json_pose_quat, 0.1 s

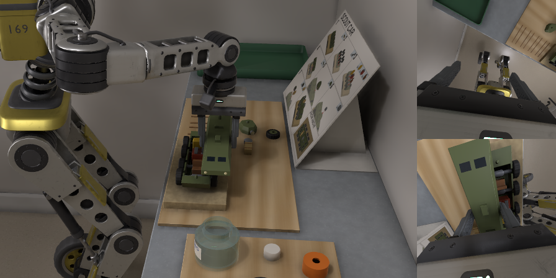R 362 -383 102, 0 0 -100, -98 22 0, 57. L 306 152 342, 0 0 -100, 0 -100 0, 110. Base. Camera 178 -1336 662, 15 86 -50, 99 -16 1
{"right": {"position": [0.362, -0.383, 0.102], "rotation": [0.001, -0.624, 0.782, -0.002], "gripper": 0.057}, "left": {"position": [0.306, 0.152, 0.342], "rotation": [0.001, 1.000, 0.001, 0.000], "gripper": 0.110}, "base": [0.000, 0.000, 0.000]}

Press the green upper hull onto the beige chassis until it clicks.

{"right": {"position": [0.333, -0.370, 0.097], "rotation": [0.000, -0.624, 0.782, 0.001], "gripper": 0.047}}
